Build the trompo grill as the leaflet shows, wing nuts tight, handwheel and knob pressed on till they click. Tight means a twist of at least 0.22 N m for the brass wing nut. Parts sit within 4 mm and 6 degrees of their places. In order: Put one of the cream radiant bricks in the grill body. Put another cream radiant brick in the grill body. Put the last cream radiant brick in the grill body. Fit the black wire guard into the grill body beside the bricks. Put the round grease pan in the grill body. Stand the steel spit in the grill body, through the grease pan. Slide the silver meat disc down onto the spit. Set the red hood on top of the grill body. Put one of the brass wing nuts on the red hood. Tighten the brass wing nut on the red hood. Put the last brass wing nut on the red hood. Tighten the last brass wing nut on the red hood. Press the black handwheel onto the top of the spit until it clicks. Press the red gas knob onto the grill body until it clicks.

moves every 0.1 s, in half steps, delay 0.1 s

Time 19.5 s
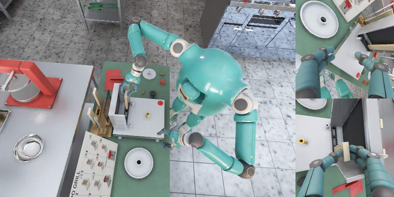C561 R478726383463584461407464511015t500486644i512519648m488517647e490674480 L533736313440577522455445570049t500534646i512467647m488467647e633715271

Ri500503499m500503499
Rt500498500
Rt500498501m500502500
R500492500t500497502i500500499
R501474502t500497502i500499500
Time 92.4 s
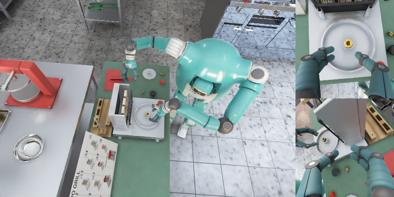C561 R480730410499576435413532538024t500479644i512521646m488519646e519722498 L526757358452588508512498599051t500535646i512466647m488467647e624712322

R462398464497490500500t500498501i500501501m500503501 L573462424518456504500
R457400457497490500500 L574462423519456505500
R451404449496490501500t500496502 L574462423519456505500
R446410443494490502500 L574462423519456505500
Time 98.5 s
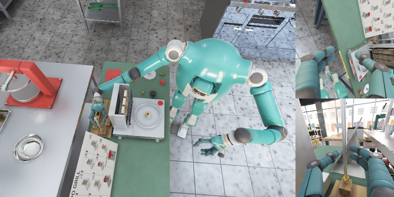C561 R436750340518500402402500482026t500478646i512521646m488521646e491735429 L584727298437577489426444538050t500534646i512467647m488467647e689710317

R497500510
R496500528
R493500540
R493502540
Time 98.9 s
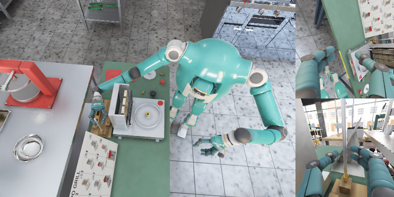C561 R435750344518500402402500482027t500477646i512521646m488522646e491735432 L584727298436576489426444538050t500534646i512467647m488467647e689710317

R495500526
R499500511
hold
R500500500
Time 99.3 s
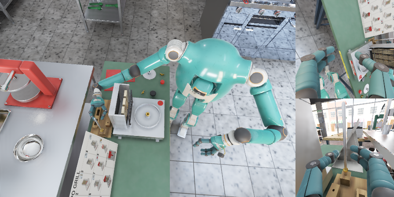C561 R434750348518500402402500482027t500477646i512521646m488522646e491735434 L584727298436576489426444538050t500534646i512467647m488467647e689710317

hold
hold
hold
hold
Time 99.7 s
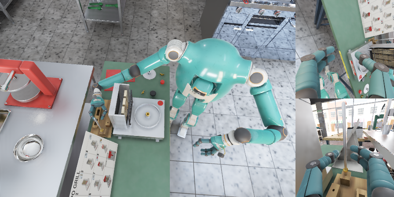C561 R434750348518500402402500482027t500477646i512521646m488522646e491735434 L584727298437577489426444538050t500534646i512467647m488467647e689710317

R501500479t500503500i500498500m500497500
R505500458t500506498i500496499m500497499
R507500454t500502500i500498500m500498500
R505500464t500507498i500495499m500496499
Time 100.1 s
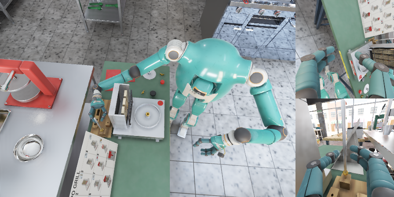C561 R435750343518500402402500482022t500481645i512519646m488520646e491735430 L584727298437577489426444538050t500534646i512467647m488467647e689710317

R503500480t500499501i500500501m500500501
R502500493
Rm500501501
Ri500501500
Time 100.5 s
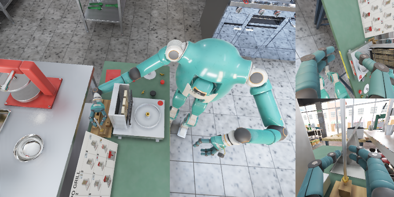C561 R436750339518500402402500482020t500481645i512518647m488519647e491735428 L584727298437577489426444538050t500534646i512467647m488467647e689710317

Rt500499500
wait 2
Rt500505500i500495500m500495500
hold
Rt500505500i500495500m500494500
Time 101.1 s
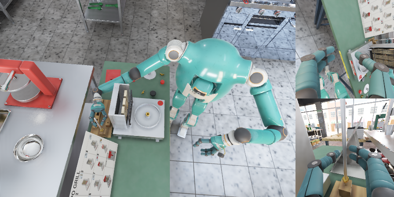C561 R436750339518500402402500482016t500483646i512516647m488516647e491735428 L584727298437577489426444538050t500534646i512467647m488467647e689710317

Rt500505500i500495500m500494500
Rt500505500i500495500m500494500
Rt500505500i500495500m500494500
Rt500501500i500494500m500494500
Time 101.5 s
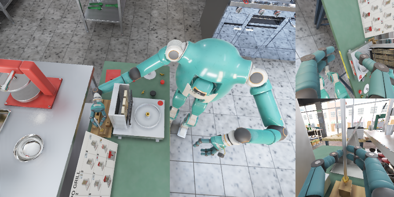C561 R435750339518500402402500482007t500487646i512512647m488511647e491735428 L584727298437577489426444538050t500534646i512467647m488467647e689710317

Rt500505497i500496498m500496498
Rt500513493i500491495m500491495
Rt500521489i500487493m500487492
Rt500521489i500486493m500485492
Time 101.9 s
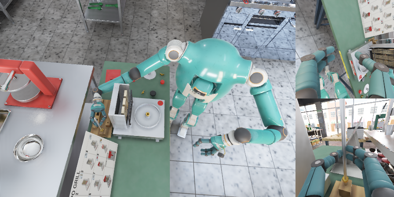C561 R435750339518500402402500482004t500488645i512510646m488509646e491735428 L584727298437577489426444538050t500534646i512467647m488467647e689710317

Rt500520490m500486493
hold
hold
R500476500e495496514
R500450500e494494525
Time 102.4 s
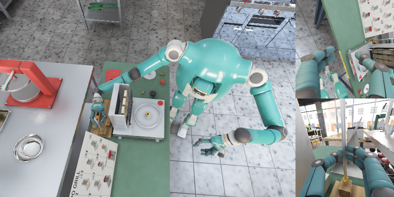C561 R436750339518500402402500482003t500489645i512510646m488509646e491735429 L584727298437577489426444538050t500534646i512467647m488467647e689710317

R501432502e491494527
R502434503
R502426503
R504418505500498500500
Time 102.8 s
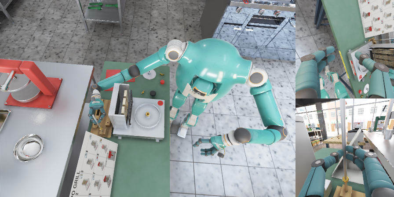C561 R435736339518500402402500482003t500489645i512510646m488509646e489733435 L584727298437577489426444538050t500534646i512467647m488467647e689710317

R502406506
R502396503
R500398500
R500410497
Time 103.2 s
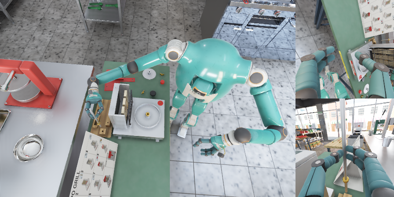C561 R436715340518500402402500482003t500489645i512510646m488509646e485727439 L584727298436576489426444539050t500534646i512467647m488467647e689710317

R499428496
R500448497
R500474500
hold
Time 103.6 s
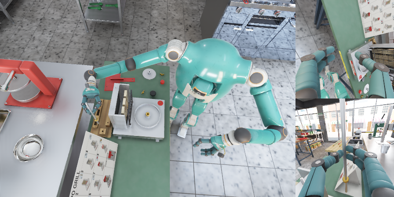C561 R435701339518500402402500482003t500489645i512510646m488509646e482722440 L584727298437577489426444538050t500534646i512467647m488467647e689710317

R500500500
hold
hold
B501502495
B504504487
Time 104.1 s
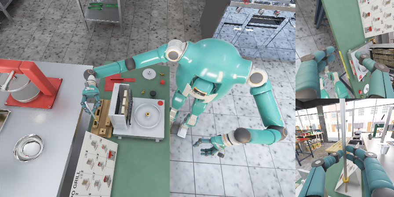C561 R435701339518500402402500482003t500489645i512510646m488509646e482722440 L584727298437577489426444539050t500534646i512467647m488467647e689710316

B507507477
B509510467
B512513458
B514515450
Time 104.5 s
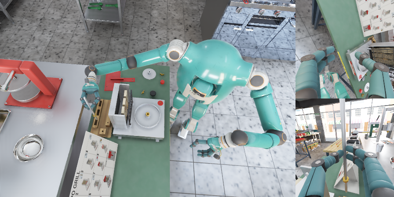C561 R432701349510500401401500490003t500489645i512510646m488509646e487722447 L577727296436577494430444544050t500534646i512467647m488467647e682710304

B516518443
B518520436
B520521431
B522522426
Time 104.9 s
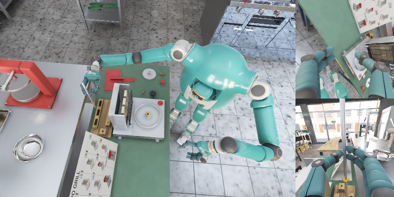C561 R427700372492500400400500508003t500489645i512510646m488509646e499722459 L560727294436577506439444556050t500534646i512467647m488467647e663710282

B523522423
B524523420
B524524419
B524524419
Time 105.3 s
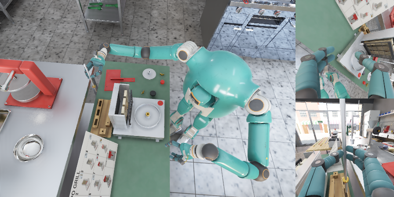C561 R426701404469500405405500531003t500489645i512510646m488509646e517722471 L537727296439577521454444569050t500534646i512467647m488467647e634710260

B523523421
B522523424
B521522427
B520520432
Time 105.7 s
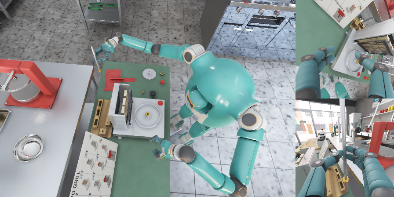C561 R433701434447500415415500553003t500489645i512510646m488509646e537722478 L515727303446577535471444578050t500534646i512467647m488467647e602710245

B518518438
B516517445
B513515452
B511512460
